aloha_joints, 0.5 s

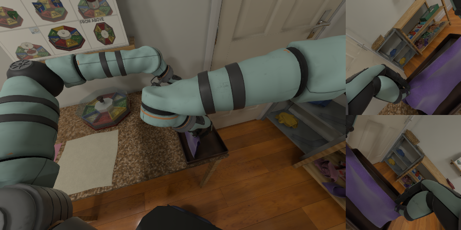R joints 128 18 -89 100 -131 133 -69, 408 49 931, 0 1 -100, 55 -84 -1, 0, tips 14 34 103, 21 43 105, 4 48 104. L joints 101 72 -82 100 121 -56 5, 572 155 930, 0 1 -100, -55 84 1, 0, tips 12 -39 102, 18 -47 105, 3 -46 104. Torso joints 156. Base. Head 20 36. Camera 203 32 1264, 60 28 -75, 33 -94 -8
[1.767, 1.252, -1.427, 1.748, 2.112, -0.970, 0.088, 0.00, 0.012, -0.039, 0.102, 0.018, -0.047, 0.105, 0.003, -0.046, 0.104, 2.229, 0.320, -1.548, 1.743, -2.291, 2.329, -1.199, 0.00, 0.014, 0.034, 0.103, 0.021, 0.043, 0.105, 0.004, 0.048, 0.104, 0.156, 0.000, 0.000, 0.000, 0.351, 0.621]

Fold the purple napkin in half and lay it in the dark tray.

[1.759, 1.329, -1.405, 1.797, 2.156, -0.990, 0.062, 0.00, 0.015, -0.052, 0.096, 0.017, -0.033, 0.099, 0.004, -0.043, 0.102, 2.276, 0.259, -1.534, 1.687, -2.259, 2.355, -1.211, 0.00, 0.015, 0.050, 0.096, 0.017, 0.030, 0.099, 0.004, 0.044, 0.102, 0.156, 0.000, 0.000, 0.000, 0.352, 0.621]
